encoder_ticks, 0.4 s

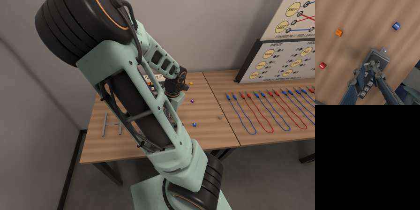R joints -43 36 -68 134 52 44 -5, 360 -88 77, 1 0 -100, -84 -54 -1, 17. Torso joints 313. Base. Camera -7 109 665, 61 -22 -77, -34 -94 0
1556,2454,1272,3568,2637,2550,1986,17,313,0,0,2048

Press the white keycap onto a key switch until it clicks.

1355,2513,1166,3635,2719,2599,2443,9,313,0,0,2048
